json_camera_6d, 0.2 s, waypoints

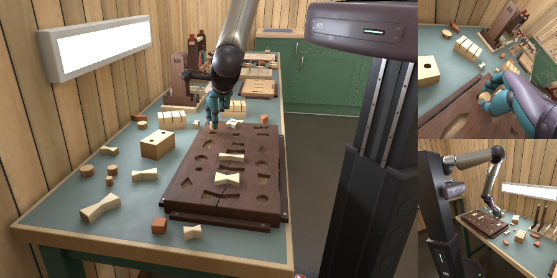R 14 -52 921, 0 90 43, -15 -43 89, 19, tips 15 30 124, 24 64 125, 6 65 125, -10 43 57, -22 41 52. Base. Camera 429, -1 -90 -43
{"arm": {"position": [0.014, -0.052, 0.921], "rotation": [-0.989, 0.067, -0.134, -0.150, -0.426, 0.892], "gripper": 0.019, "thumb": [0.015, 0.030, 0.124], "index": [0.024, 0.064, 0.125], "middle": [0.006, 0.065, 0.125], "ring": [-0.010, 0.043, 0.057], "little": [-0.022, 0.041, 0.052]}, "base": [0.000, 0.000, 0.000]}

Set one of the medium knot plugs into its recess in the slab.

{"arm": {"position": [0.014, -0.047, 0.925], "rotation": [-0.989, 0.068, -0.134, -0.150, -0.427, 0.892], "gripper": 0.005, "thumb": [0.015, 0.038, 0.122], "index": [0.023, 0.061, 0.124], "middle": [0.006, 0.060, 0.123], "ring": [-0.010, 0.043, 0.057], "little": [-0.021, 0.041, 0.052]}, "base": [0.000, 0.000, 0.000]}
